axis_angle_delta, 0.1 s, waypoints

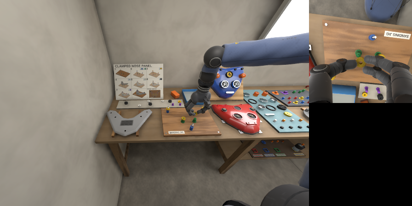R 595 -368 94, 0 1 -100, 9 100 1, 15, tips 0 -20 158, 15 18 160, -15 17 160. Base. Camera 138 -22 600, 76 -13 -64, -17 -99 0

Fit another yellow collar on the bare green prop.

position: -0.6 -0.7 -2.0; rotation: -0.64 0.22 0.74 0.7; gripper: 0.1; thumb: 0.0 0.5 -0.3; index: 0.0 -0.5 -0.2; middle: 0.0 -0.4 -0.2
base: 0.0 0.0 0.0
